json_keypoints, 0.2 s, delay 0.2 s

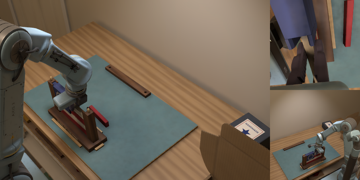R 387 142 134, 0 27 -96, 100 0 0, 12. Camera -36 -721 1026, 46 58 -67, 75 -66 -6
{"arm": {"points": [386.6, 108.8, 249.2, 370.6, 141.6, 133.8, 403.0, 141.6, 133.8]}}

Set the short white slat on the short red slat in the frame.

{"arm": {"points": [386.6, 108.9, 248.5, 362.9, 141.6, 133.0, 410.5, 141.5, 133.1]}}
